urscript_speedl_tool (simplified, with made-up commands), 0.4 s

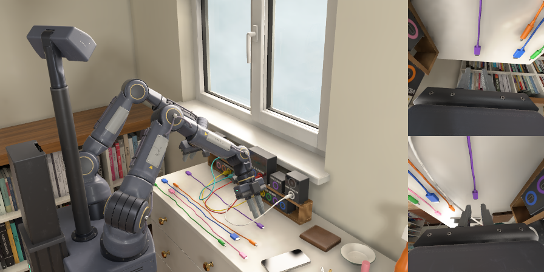R 168 872 1327, 31 84 -45, 83 0 56, 22. L -105 840 1751, -28 84 46, -85 0 -52, 26. Base. Camera 927, -2 39 92, 100 4 0

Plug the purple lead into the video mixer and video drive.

right: speedl(in_tool([0.000, 0.000, 0.000, 0.00, 0.00, 0.00]), a=5)
right: rq_move(203)
left: speedl(in_tool([0.032, 0.001, 0.052, 0.00, 0.00, 0.00]), a=5)
left: rq_move(196)
set_base([0.000, 0.000, 0.000])
